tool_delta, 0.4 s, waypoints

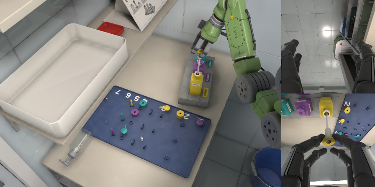R 186 729 822, -36 93 6, -27 -4 -96, 13, tips 18 -14 147, 18 16 147, -18 12 146, -18 -11 146. L -259 833 109, 0 100 0, 51 0 86, 126, tips 18 74 147, 18 -74 147, -18 -74 147, -18 74 147. Base. Camera 1873, -5 77 64, 100 7 0

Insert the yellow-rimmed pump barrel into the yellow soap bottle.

R520498551500500500487t500502500i500497499m500500500r500501500 L500500500 B500500500
